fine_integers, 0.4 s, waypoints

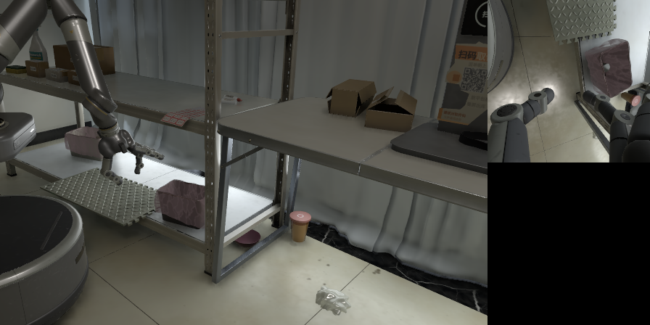R 447 114 401, 21 25 -94, 81 50 31, 50, tips 0 -38 176, 30 125 157, 0 35 179, -30 125 156. Camera 614 -1237 957, 17 92 -36, 99 -16 3
44745,11438,40059,14561,26590,4990,4995,0,-3775,17605,3034,12486,15685,0,3549,17855,-3034,12487,15649

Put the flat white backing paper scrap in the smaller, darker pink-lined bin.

done
